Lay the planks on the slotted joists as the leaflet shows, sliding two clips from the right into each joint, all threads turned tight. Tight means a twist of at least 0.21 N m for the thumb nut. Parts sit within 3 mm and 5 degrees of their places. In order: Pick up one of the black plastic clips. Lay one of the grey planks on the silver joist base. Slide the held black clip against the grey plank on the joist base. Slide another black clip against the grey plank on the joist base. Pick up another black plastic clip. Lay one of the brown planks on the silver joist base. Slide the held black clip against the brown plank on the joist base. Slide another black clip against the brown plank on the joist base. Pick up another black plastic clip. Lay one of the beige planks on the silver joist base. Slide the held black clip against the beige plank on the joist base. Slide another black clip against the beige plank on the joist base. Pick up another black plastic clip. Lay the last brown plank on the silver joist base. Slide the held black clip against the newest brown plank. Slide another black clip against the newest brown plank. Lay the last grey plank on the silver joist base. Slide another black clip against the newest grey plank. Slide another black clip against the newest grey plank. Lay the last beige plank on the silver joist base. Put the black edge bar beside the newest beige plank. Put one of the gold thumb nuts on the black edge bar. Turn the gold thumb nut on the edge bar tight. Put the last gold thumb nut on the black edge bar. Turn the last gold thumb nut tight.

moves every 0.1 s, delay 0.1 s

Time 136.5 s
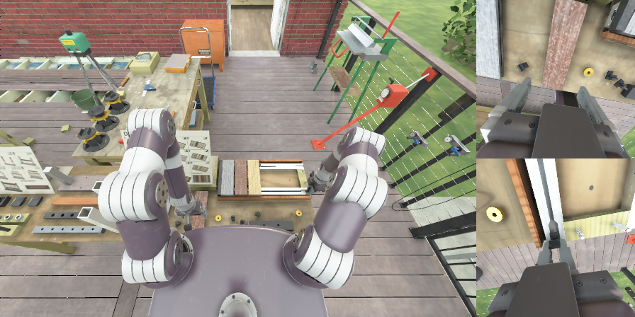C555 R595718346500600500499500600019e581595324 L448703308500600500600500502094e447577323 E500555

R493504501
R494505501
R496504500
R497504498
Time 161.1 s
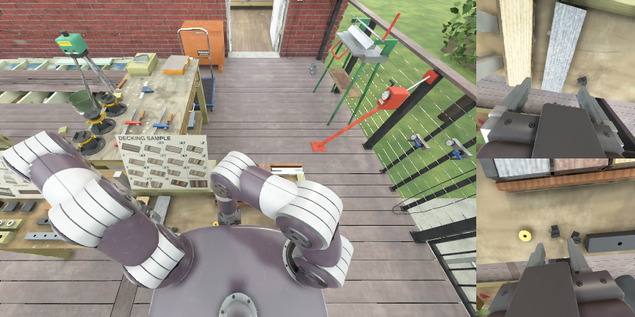C555 R490714303500600500600500509046e497588298 L398701304500600500600500498094e403574300 E500555

R503515500500498501500
R503518500
R502517501500499500500
R501517501500499500500
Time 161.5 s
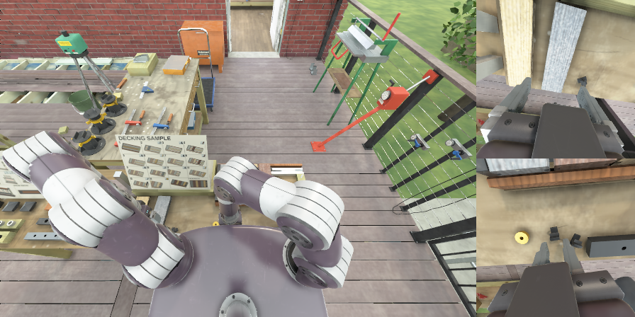C555 R490720302500600500599500511030e498594297 L398701304500600500600500498094e402574300 E500555

R501515501
R501509500
hold
hold
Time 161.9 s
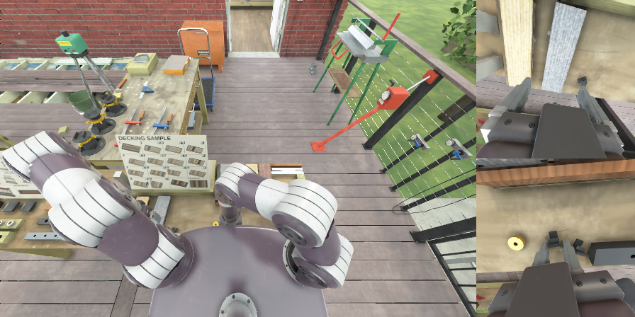C555 R490725302500600500599500512030e498599297 L398701304500600500600500498094e402574300 E500555

R501500501500500500470
hold
R501500501
hold
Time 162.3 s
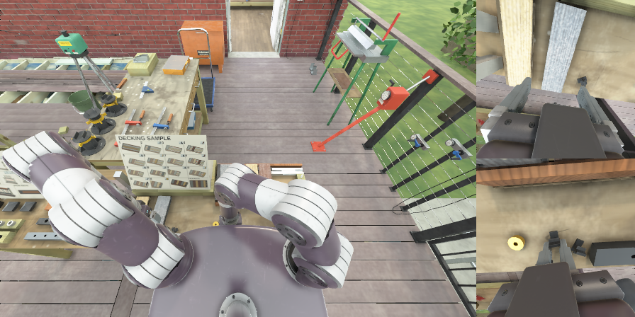C555 R490725302500600500599500512019e498599297 L398701304500600500600500498094e403574300 E500555

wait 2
R501488501
R502474502
R506461503500498500500
R514458505499495500500
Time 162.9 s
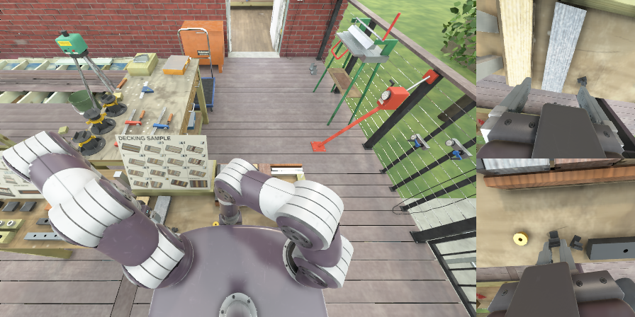C555 R491716303499600500599501513019e499589297 L398701304500600500600500498094e403574300 E500555

R528468510499489499500
R541483514500484499500
R549494517500482499500
R552499518500481499500
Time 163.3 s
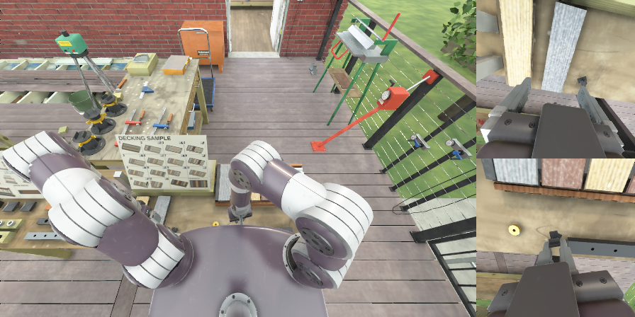C555 R505706308499600499595501532019e513580300 L398701304500600500600500498094e403574300 E500555

R553501518501480499500
R553502518501479499500
R553502517501480499500e539501513 Le499500500
R553502516500480499500e539501513 Le498500500
